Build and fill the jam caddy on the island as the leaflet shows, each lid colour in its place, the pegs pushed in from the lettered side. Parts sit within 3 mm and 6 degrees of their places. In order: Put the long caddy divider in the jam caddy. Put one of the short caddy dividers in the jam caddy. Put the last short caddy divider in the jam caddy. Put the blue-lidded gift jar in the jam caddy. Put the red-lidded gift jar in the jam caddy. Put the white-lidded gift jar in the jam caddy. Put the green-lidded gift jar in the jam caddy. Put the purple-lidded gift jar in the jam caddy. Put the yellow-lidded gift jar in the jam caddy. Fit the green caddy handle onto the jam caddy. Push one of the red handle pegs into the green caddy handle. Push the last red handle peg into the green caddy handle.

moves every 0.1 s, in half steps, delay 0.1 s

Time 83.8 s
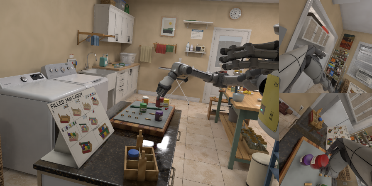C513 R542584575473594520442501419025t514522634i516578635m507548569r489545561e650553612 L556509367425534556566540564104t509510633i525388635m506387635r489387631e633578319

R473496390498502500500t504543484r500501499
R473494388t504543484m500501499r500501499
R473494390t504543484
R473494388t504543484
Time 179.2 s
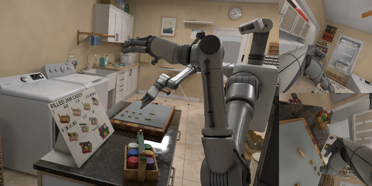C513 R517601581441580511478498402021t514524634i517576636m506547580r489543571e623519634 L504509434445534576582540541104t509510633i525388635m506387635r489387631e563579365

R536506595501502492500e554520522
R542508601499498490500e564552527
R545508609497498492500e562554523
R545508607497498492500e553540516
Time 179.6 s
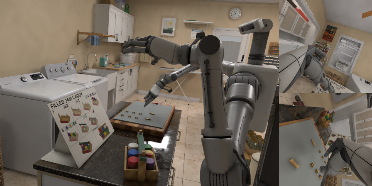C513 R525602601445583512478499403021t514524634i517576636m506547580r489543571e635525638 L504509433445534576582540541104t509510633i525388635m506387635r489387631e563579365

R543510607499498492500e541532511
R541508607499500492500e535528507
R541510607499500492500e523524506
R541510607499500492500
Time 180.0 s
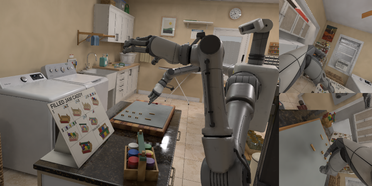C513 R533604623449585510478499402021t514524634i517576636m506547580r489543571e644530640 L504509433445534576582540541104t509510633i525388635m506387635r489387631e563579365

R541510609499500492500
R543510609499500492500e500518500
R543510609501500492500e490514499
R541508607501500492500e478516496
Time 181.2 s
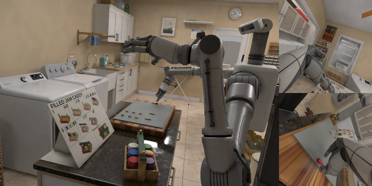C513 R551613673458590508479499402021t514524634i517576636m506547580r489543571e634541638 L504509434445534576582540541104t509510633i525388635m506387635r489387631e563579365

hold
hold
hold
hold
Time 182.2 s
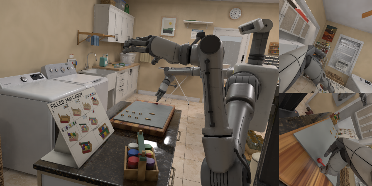C513 R551613673458591509479500402021t514524634i517576636m506547580r489543571e634541638 L504509434445534576582540541104t509510633i525388635m506387635r489387631e563579365

R498498494
R495498490500498500500
R493496489
R495496492
hold
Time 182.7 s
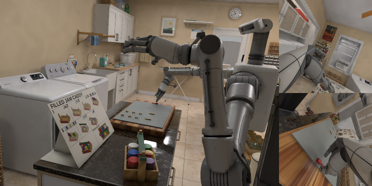C513 R550613672458591508480500402021t514524634i517576636m506547580r489543571e633541638 L504509434445534576582540541104t509510633i525388635m506387635r489387631e563579365

R502498498
hold
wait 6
R502514498t501503500i500497500
R504528498t501507500i499494500
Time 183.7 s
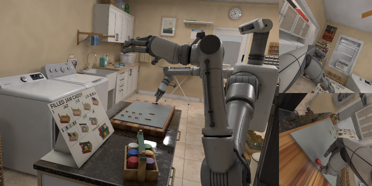C513 R549613671458591508480500402021t514525634i517576636m506547580r489543571e633542637 L504509434445534576582540541104t509510633i525388635m506387635r489387631e563579365

R504532498i499494500
R504524500t501506500i500493500
R504514500t501505500i501493500
Rt501505500i501493500
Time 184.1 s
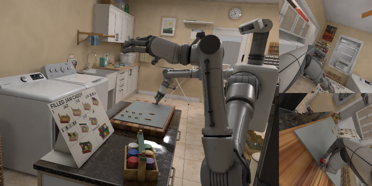C513 R549619671458591508480499402009t516533635i516569636m506547580r489543571e632545637 L504509434445534576582540541104t509510633i525388635m506387635r489387631e563579365

Rt501505500i501492499
Rt501505500i501491499
Rt501505500i501492499
Rt500503499i501495499
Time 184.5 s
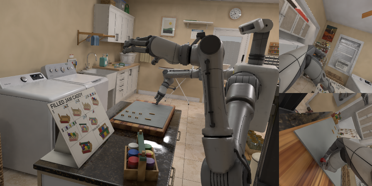C513 R550619671458591508480499402003t516537635i517564637m506547580r489543571e632545637 L504509433445534576582540541104t509510633i525388635m506387635r489387631e563579365

Rt501508497i502490496m500500498r500500498
Rt501512495i502486494m501500496r500500497
R502498500t501513496r500500497
R502484498t501514496i502486496m500500497r500500497
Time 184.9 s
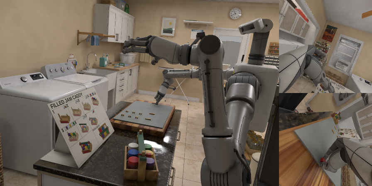C513 R549619671458591508480500402002t516537634i517562635m507547577r489543569e632545637 L504509434445534576582540541104t509510633i525388635m506387635r489387631e563579365

R501466490t501512497i502489497m500500497r500500497e509474507
R499450468502498500500t500508498i501493498m500500497r500500497
R497446440500496500500t500506498i501493498m500500497r500501497
R495454414t500506498m500500497
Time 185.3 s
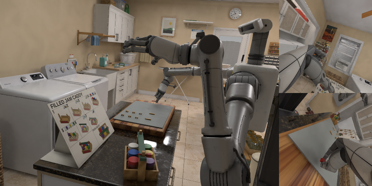C513 R549609663459591508481500402002t516537634i517563636m507547573r489544564e639538639 L504509434445534576582540541104t509510633i525388635m506387635r489387631e563579365

R492470396498496500500t500508498i501492498m500500497r500501498
R491482386498494500500t501510497i502491497m500500497r500501498e531470508
R489488385t501511497i502490496m500500497r500501498
R489488385498496502500t501512497i502488496m500501497r500501498
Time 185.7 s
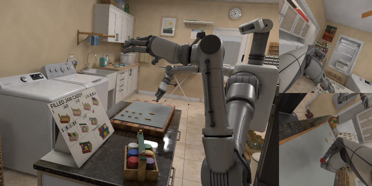C513 R546606644459591507483501401002t516537634i518562636m507548570r489545562e646531641 L504509434445534576582540541104t509510633i525388635m506387635r489387631e563579365

R491488384498494502500t501513496i502487496r500501498
R491488384498494500500t501514495i502487495e494482498
R491488386498494500500t501514496r500501499e486478497
R489488385t501513496e480480496
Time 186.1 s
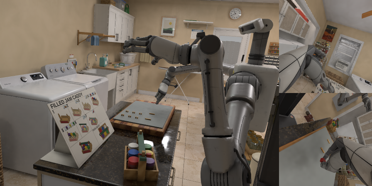C513 R544604620458591506487500401002t516537634i518562636m507549568r489546560e647527641 L504509434445534576582540541104t509510633i525388635m506387635r489387631e563579365

R489488387498496500500t501513496e476488496
R491488386498494500500e469486494
R491486386e463482493
R491490386498496502500e455482490
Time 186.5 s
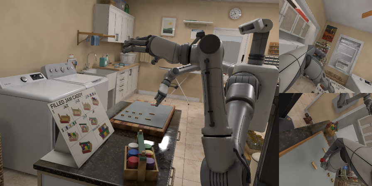C513 R542602597458591504490500401002t516537634i518562636m507549568r489547560e641523640 L504509434445534576582540541104t509510633i525388635m506387635r489387631e563579365

R489488387498496502500t501512496i501488496
R491488386498494500500t502513496i502487496
R491488386500494500500t502514496
R491488386500496502500t501511496i502488496m500500499e430480474
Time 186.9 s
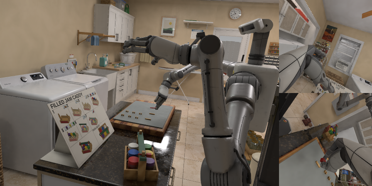C513 R539600573458591503493500400002t516537634i518562636m507549568r489547560e630519636 L504509433445534576582540541104t509510633i525388635m506387635r489387631e563579365

R491488386498496502500t501513496i501487495e429484472
R493488386498494502500t502513496i502486495
R491490388t502514496
R491490388498496502500t501513496
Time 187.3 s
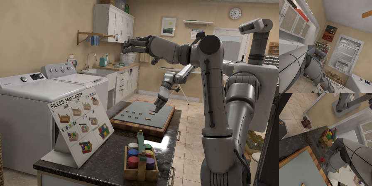C513 R536598550458591502496500400002t516537634i518562636m507549567r489547560e615518630 L504509433445534576582539541104t509510633i525388635m506387635r489387631e563578365

R491490388498496502500
R491488386498494502500
R491488388
R491488388498496500500
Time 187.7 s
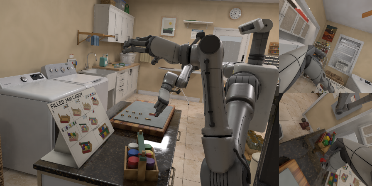C513 R534596523458591500499499400002t516537634i518562636m507549567r489547560e601526622 L504509433445534576582539541104t509510633i525388635m506387635r489387631e563578365

R491490388498496500500
R489488389498496502500
R491490388498496502500
R491498392498496502500
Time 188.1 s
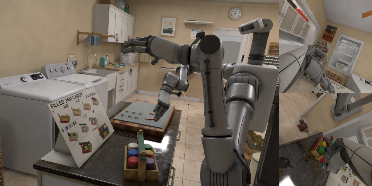C513 R531594503458591498502499400002t516537634i518562636m507549567r489547560e586532608 L504509433445534576582540541104t509510633i525388635m506387635r489387631e563578365

R492512402500496502500
R494530426500496502500
R498542452
R502540478
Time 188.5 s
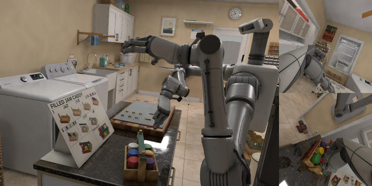C513 R530601486458591497504499400002t516537634i518562636m507549567r489547560e577540595 L504509433445534576582539541104t509510633i525388635m506387635r489387631e563578365

R504528494
R502514502t503512496i501489496
Rt502508498i500493498
Rt502507498i500494498m500500502r500499501
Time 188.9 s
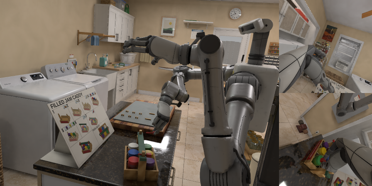C513 R530604486458591497504499400002t516537634i517562636m507549567r489547560e577544594 L504509434445534576582540541104t509510633i525388635m506387635r489387631e563578365

Rt502506498m500499503r500499502
Rt502506498
R504498502t502506499
hold
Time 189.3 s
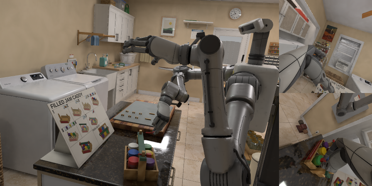C513 R529604486458591497504499400002t516537634i517563636m507548570r489546562e577544594 L504509433445534576582539541104t509510633i525388635m506387635r489387631e563578365

hold
Rt502507498m500500501r500500501
R504498502
hold
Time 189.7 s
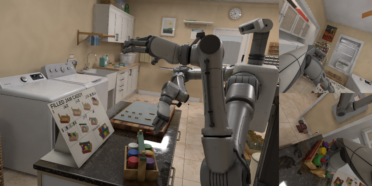C513 R530604486458591497504499400002t516537634i517563636m507548571r489546563e577544594 L504509433445534576582540541104t509510633i525388635m506387635r489387631e563578365

hold
hold
R492500503500500498500
R482500501500500496500
R480500502
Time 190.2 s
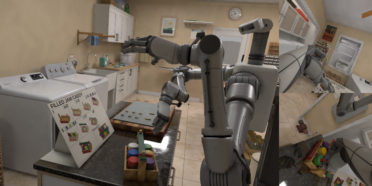C513 R528604486458591497504499400002t516537634i517563636m507548571r489546563e576543593 L504509433445534576582540541104t509510633i525388635m506387635r489387631e563578365

R484502499
R486502501500502500500
R488500501
R494498500
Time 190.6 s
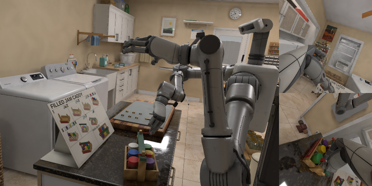C513 R524605486460591497504499400002t516537634i517563636m507548571r489546563e575542592 L504509433445534576582539541104t509510633i525388635m506387635r489387631e563578365

hold
hold
Rt502508498i501491498
Rt502510497i501490497m500501499r500500499
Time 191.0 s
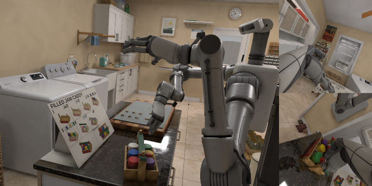C513 R524605486459591497504499400002t516537634i517563636m507548571r489546563e575542592 L504509433445534576582540541104t509510633i525388635m506387635r489387631e563578365

Rt503511497i502489496m500501498r500500498
Rt503512496i502488495r500501498
Rt502514496i502487495m500500498r500501498
hold
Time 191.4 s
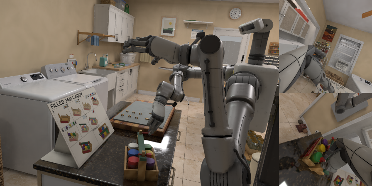C513 R524605486459591497503499400002t516537634i517562636m507549569r489546561e575542592 L504509433445534576582540541104t509510633i525388635m506387635r489387631e563578365

R508496501
R516494501
R518492501500498500500t502511497i502489497m500500499
R516494501t502507498i501492498
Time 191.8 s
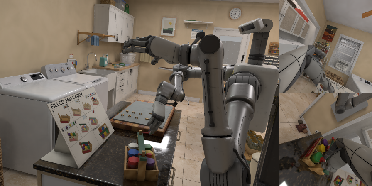C513 R525604486459591497504498400002t516538634i517562636m507548568r489547560e576542592 L504509433445534576582539541104t509510633i525388635m506387635r489387631e563578365

R510496501t502506498i501493498m500500501r500499501
Rm500500502r500499502
Rm500499503
hold
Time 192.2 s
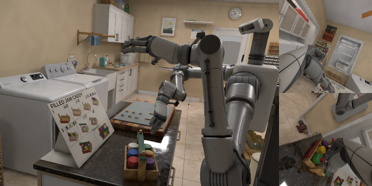C513 R526604486460591497504499400003t516537634i517563636m507548569r489546562e576542593 L504509433445534576582540541104t509510633i525388635m506387635r489387631e563578365

hold
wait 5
R500496500500500498500
R498494498500500494500e491476489
R492498497500500494500e491476489
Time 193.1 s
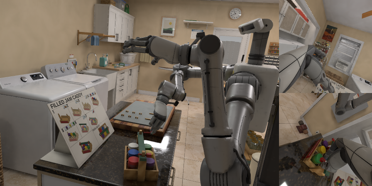C513 R526603486461592497504498400002t516537634i517563636m507547571r489546562e575540592 L504509434445534576582540541104t509510633i525388635m506387635r489387631e563578365

R488506499e491486487
R488506499e493494489
R490502501
R494498500
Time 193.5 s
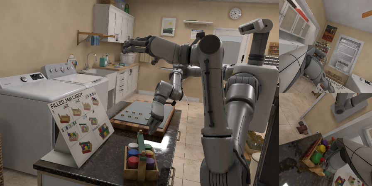C513 R523604485463593497504498400002t516537634i517563636m507547571r489546562e574538590 L504509433445534576582540541104t509510633i525388635m506387635r489387631e563578365

hold
hold
hold
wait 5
R500500502498498502500
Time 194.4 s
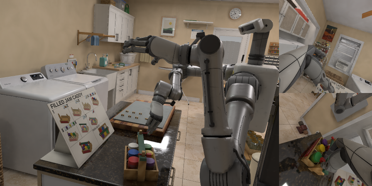C513 R522604485463593497504498400002t516537634i517563636m507547571r489546562e574537590 L504509433445534576582540541104t509510633i525388635m506387635r489387631e563578365

R496500502498498506500
R490500503499496508500
R486500501499496508500
R484500501
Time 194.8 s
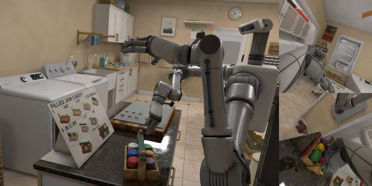C513 R519605486458591495507497400002t516537634i517563636m507547571r489546562e574538590 L504509433445534576582540541104t509510633i525388635m506387635r489387631e563578365

R486498499
R492496501
R498498500
hold
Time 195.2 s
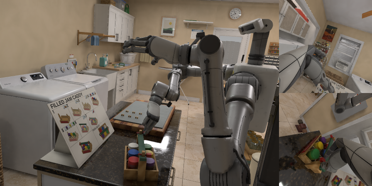C513 R517605486458591495507497400002t516537634i517563636m507547571r489546562e573538589 L504509433445534576582539541104t509510633i525388635m506387635r489387631e563578365

hold
hold
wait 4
Rt501505499i501495499r500500501
R502498502t500502500i500498500
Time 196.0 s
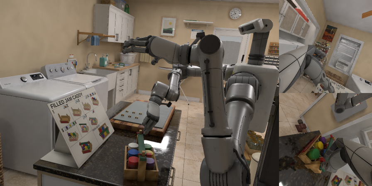C513 R517605486458591495507497400002t516537634i517563636m507547571r489546562e573538589 L504509433445534576582540541104t509510633i525388635m506387635r489387631e563578365

Rt500499500i500501500r500500499
Rr500500499
hold
Rt500499500i500501500
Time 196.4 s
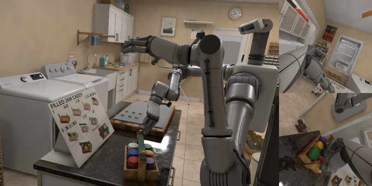C513 R517605486458591495507497400004t516536634i517564636m507548571r489546562e573538589 L504509433445534576582540541104t509510633i525388635m506387635r489387631e563578365

Rt499497500i499503500
Rt499492500i499508499m500500502r500499503
Rt498488499i499510499m500499505r500499505
Rt498488500i500507500m499499506r500498507
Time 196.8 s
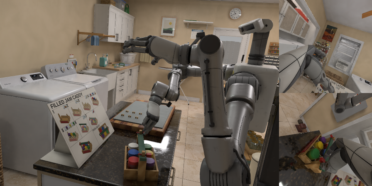C513 R517605486458591495507497400014t515529634i516571635m507547573r489545565e573538589 L504509433445534576582540541104t509510633i525388635m506387635r489387631e563578365

Rt499496500m499500506
R504496500i500502500m499500504r500499504
R504480500t500499500i500504499
R504462500t499495500i500508500m500500502r500500502
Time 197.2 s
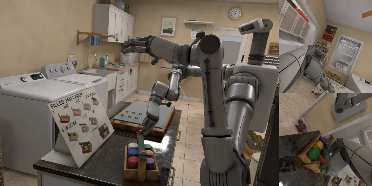C513 R517604486458591495507497400020t514524634i516575636m506547579r489543570e573537589 L504509433445534576582540541104t509510633i525388635m506387635r489387631e563578365

R506440500t499491500i500510500
R510428499t498489500i499511500
R522418496t498489500i500511500
R534418493t498489500i500511500
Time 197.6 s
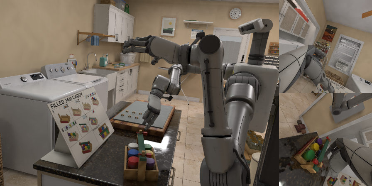C513 R518592485458591495507497400036t513515634i516587635m507547580r489543571e574527590 L504509433445534576582540541104t509510633i525388635m506387635r489387631e563578365

R549420488t498489500i500511500
R559426485t498489500i500511500
R559436485t498489500i500511500
R549448488t498489499i500511499
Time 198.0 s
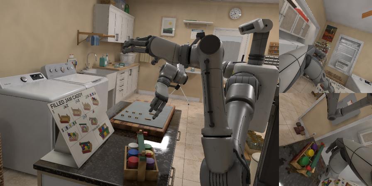C513 R529575482458590495507497400060t510499634i516604636m507547580r489543571e576517592 L504509433445534576582540541104t509510633i525388635m506387635r489387631e563578365

R536464493t498491499i500509499
R524478496
R514490499
hold
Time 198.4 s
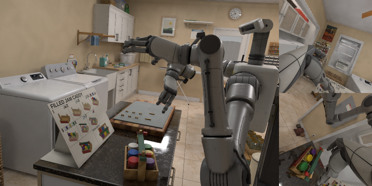C513 R534570481458591495507497400073t509490633i516611635m507547580r489543571e577514593 L504509433445534576582540541104t509510633i525388635m506387635r489387631e563578365

R504498500
hold
hold
hold
